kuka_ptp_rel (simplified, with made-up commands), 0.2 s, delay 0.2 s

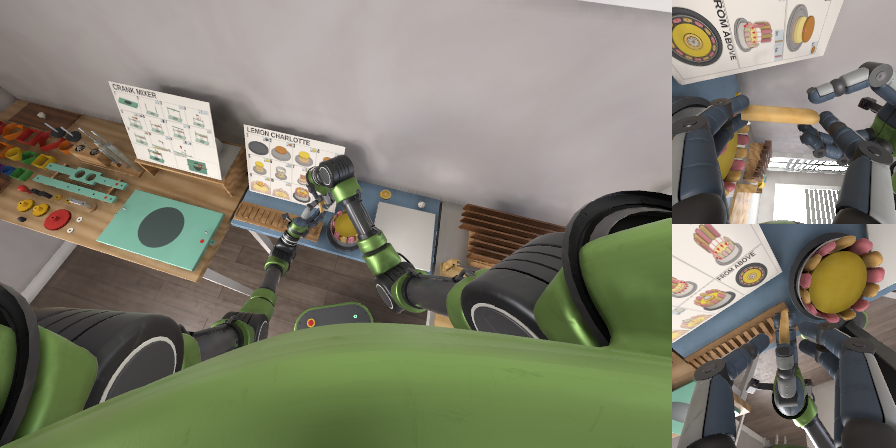R joints -22 9 105 13 -76 161, 528 -14 208, 0 0 -100, -75 -67 0, 32, tips 0 -25 145, 12 24 147, -12 24 147. L joints -11 -1 58 152 -81 31, 521 -6 170, 66 -75 1, 0 1 100, 78, tips 0 48 146, 12 -46 147, -12 -48 147. Torso joints 770. Base. Camera 93 -8 933, 41 -6 -91, -14 -99 0

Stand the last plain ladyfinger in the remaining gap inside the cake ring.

R: PTP_REL {A1 -0.11, A2 -0.14, A3 -0.02, A4 -0.06, A5 0.18, A6 0.06}
R: GRIP(22.8)
R: SET_thumb({thumb_x 0.0, thumb_y 4.4, thumb_z -0.3})
R: SET_index({index_x 0.0, index_y -5.1, index_z 0.1})
R: SET_middle({middle_x 0.0, middle_y -4.6, middle_z 0.1})
L: GRIP(63.1)
